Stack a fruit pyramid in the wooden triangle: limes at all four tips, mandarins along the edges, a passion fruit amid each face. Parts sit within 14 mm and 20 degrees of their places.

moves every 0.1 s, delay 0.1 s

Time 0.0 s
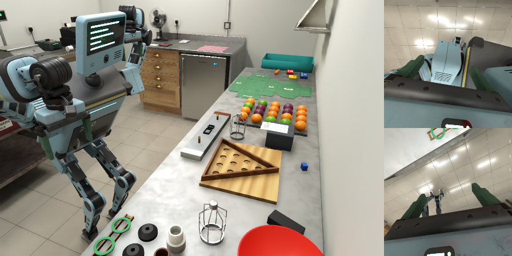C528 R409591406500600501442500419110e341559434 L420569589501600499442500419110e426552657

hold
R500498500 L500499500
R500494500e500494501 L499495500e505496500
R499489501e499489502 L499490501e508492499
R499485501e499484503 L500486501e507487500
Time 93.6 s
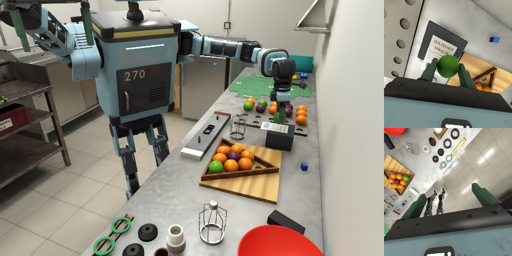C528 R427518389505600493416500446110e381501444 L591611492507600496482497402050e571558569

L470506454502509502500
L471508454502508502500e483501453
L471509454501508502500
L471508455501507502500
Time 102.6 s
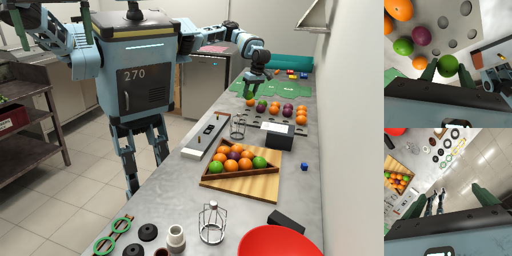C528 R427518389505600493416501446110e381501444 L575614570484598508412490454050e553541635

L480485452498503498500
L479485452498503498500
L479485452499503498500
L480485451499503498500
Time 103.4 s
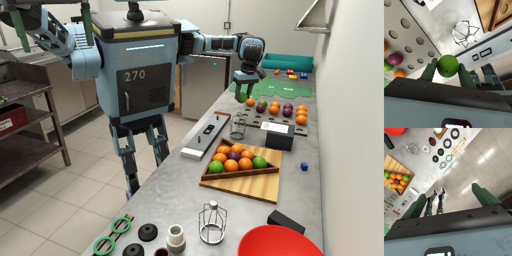C528 R427518389505600493416500446110e381501444 L557602529491599505408494462050e569553604

L479495451499503498500
L479500451498503497500
L479506452498503497500
L481517455498503498500
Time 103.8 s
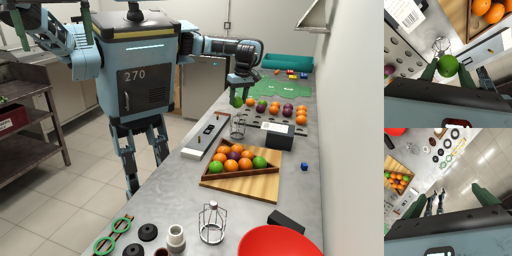C528 R427518389505600493416500446110e381501444 L547600505496600503406497466050e572558575

L482528459498503498500
L483533462498502498500
L484533463499502498500e488514465
L486529467499502499500e488511470
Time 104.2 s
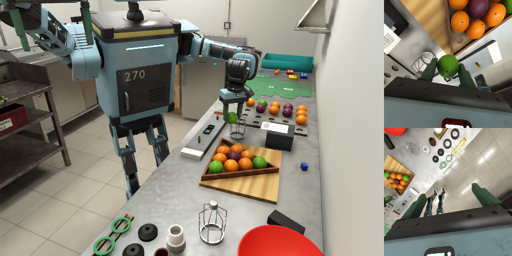C528 R427518389505600493416500446110e381501444 L540612490498600502405499469050e569563562

L489524474498502499500
L492518483
L496510490
L498504496
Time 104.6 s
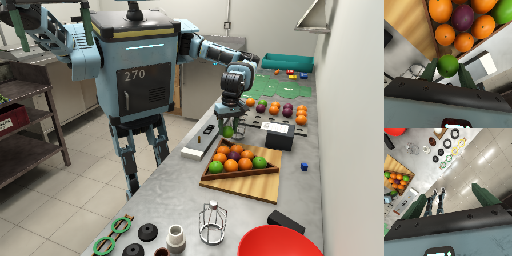C528 R427518389505600493416501446110e381501444 L535621479500600500404500471050e564568550

L500502499
hold
L500500500
L500501500
L500505501
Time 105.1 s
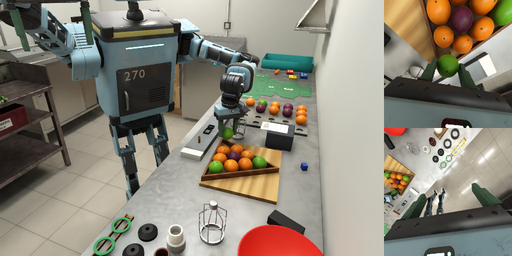C528 R427518389505600493416501446110e381501444 L535621479500600500404500471050e563568550

L500511502
L500521503
L501530504500500499500
L501534504
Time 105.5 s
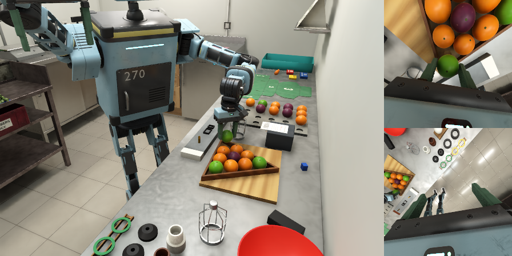C528 R427518389505600493416501446110e381501444 L535626479500600500404500471050e563571551

L500532502
L500527501
L500533501
L500537501
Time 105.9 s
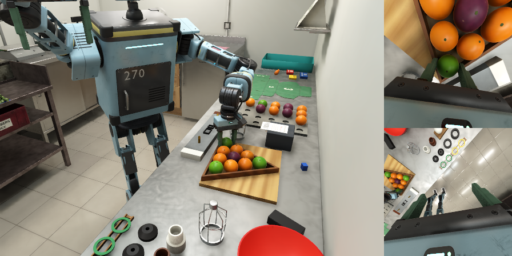C528 R426517390505600493416501446110e381501444 L536635480500600500404500471050e562574552

L503502497
L503502497500500500500
hold
hold
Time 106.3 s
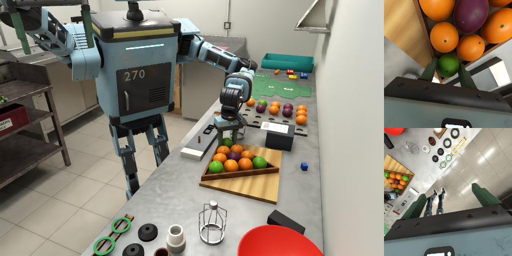C528 R427519389505600494416501446110e381501444 L536635480500600501404500471050e562575551

hold
L501502496
L500502494500500500510
L500502494
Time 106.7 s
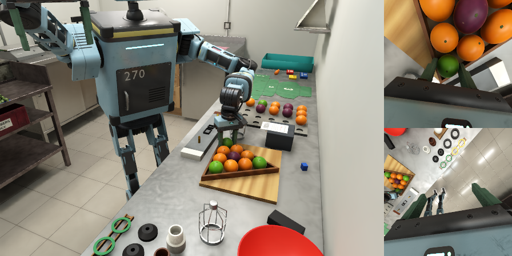C528 R427518389505600493416501446110e381501444 L536635480500600501404500471050e562575551

hold
hold
hold
hold
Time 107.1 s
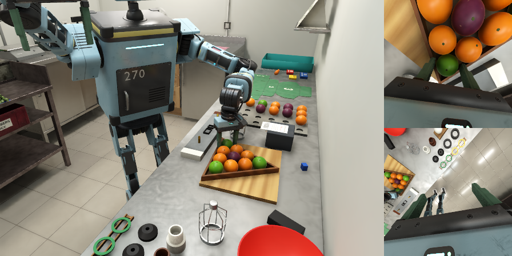C528 R427518389505600493416501446110e381501444 L536635479500600500404500471060e561575550

L501495498
L502487499499500500506
L503474502
L506464509500500500500
L513462521501500501500
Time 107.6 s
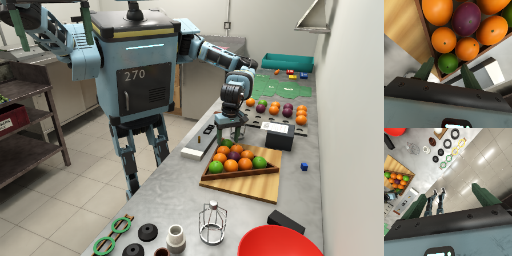C528 R427518389505600493416501446110e381501444 L537629479500600499404500471066e563572551

L520466533e515479533
L524469539
L526470540501500501500
L526476543
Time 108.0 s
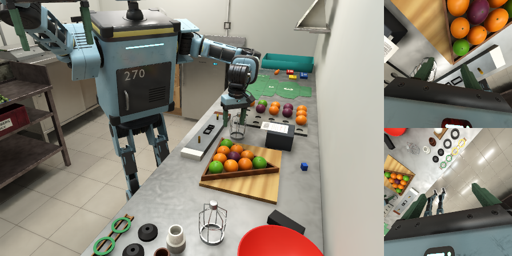C528 R427518389505600493416501446110e381501444 L546611493499600500404499472066e570562568

L527482543501500501500
L528491545
L530500547501500501500
L529508547501500502500
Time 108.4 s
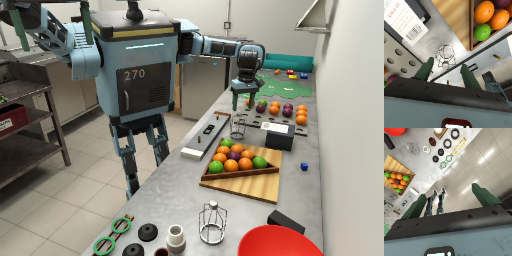C528 R427518389505600493416501446110e381501444 L556605510498600501404498472066e571558584

L529513546
L528515546
L528516546501500501500
L528516546
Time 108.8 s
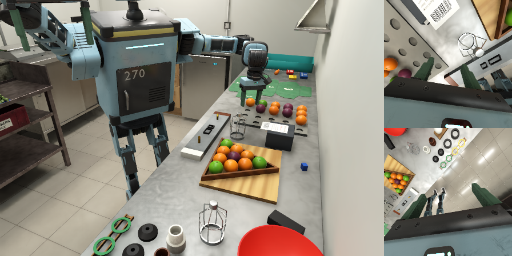C528 R427518389505600493416501446110e381501444 L570610532496600501404497472066e567553610

L529516546501499501500
L529516546
L528516545500500501500
L528516545
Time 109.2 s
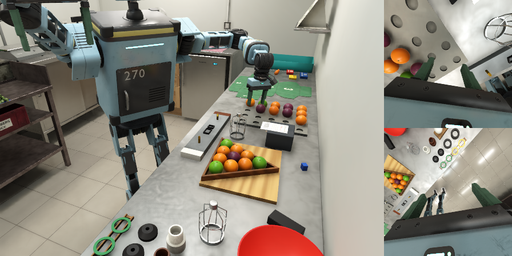C528 R427518389505600493416501446110e381501444 L581616550495600502404496471066e562549621

L528515544
L524514539501500501500
L520513532e494500509
Re500503498 L514509521e496501506
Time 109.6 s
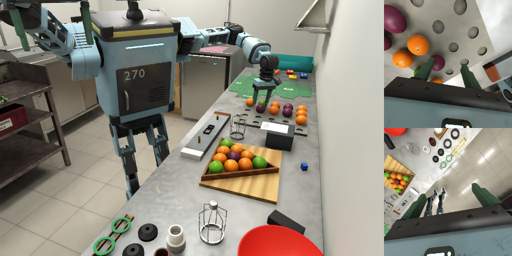C528 R427518389505600493416501446110e381501444 L594624570493600502404494471066e557545629

L509505513
L503503507
hold
hold
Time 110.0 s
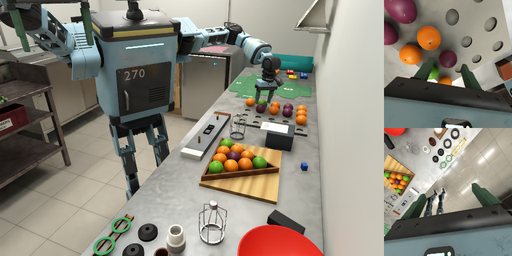C528 R427518389505600493416501446110e381502444 L597626575493600503404494471066e556544630

hold
L499504500
L499509500500500500497
L498517500
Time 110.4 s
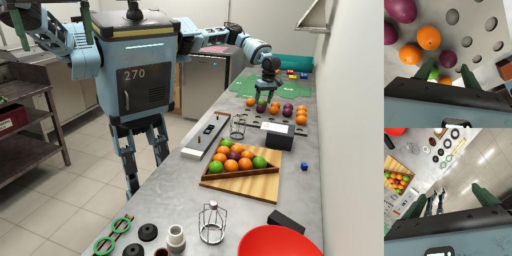C528 R427518389505600493416501446110e381501444 L597627575493600502404494471065e557545630

L498522501500500500495
L498522501
L498518500500500500497
L498512500
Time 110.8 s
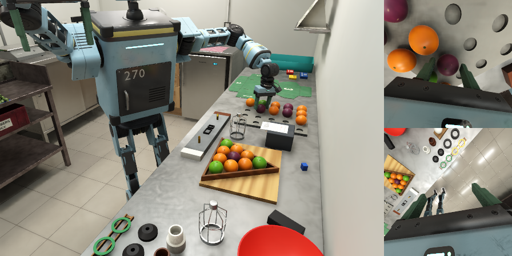C528 R427518389505600493416501446110e381501444 L596636575493600503404494471057e558546628

L499507500
L500503500
hold
hold
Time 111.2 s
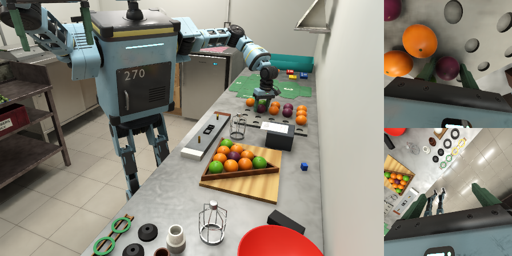C528 R427518389505600493416501446110e381501444 L596638576493600503404494471057e559547627

L500500500500500500494
hold
L500500500500500500494
hold
hold
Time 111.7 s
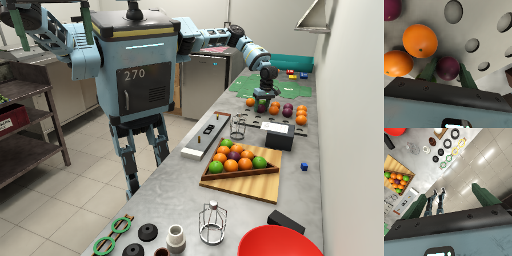C528 R427518389505600493416501446110e381501444 L596638576493600503404494471052e559547627

hold
L500494500500500500494
L500485500
L500471500
L499461498
